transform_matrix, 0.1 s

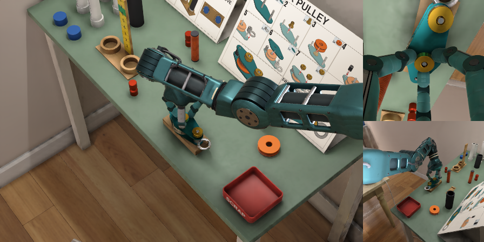R 602 72 66, 0 0 -100, 33 94 0, 25, tips 0 -20 153, 19 11 153, -18 10 152. Base. Camera -105 724 1316, 45 -41 -80, -70 -71 -3
matrix: -0.944 0.331 -0.001 0.602 0.331 0.944 0.005 0.072 0.003 0.004 -1.000 0.066; gripper: 0.025; thumb: 0.000 -0.020 0.153; index: 0.019 0.011 0.153; middle: -0.018 0.010 0.152
base: 0.000 0.000 0.000

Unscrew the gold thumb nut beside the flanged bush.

matrix: -0.935 0.356 -0.001 0.602 0.356 0.935 0.005 0.073 0.003 0.004 -1.000 0.067; gripper: 0.008; thumb: 0.000 -0.012 0.149; index: 0.006 0.004 0.146; middle: -0.008 0.004 0.147
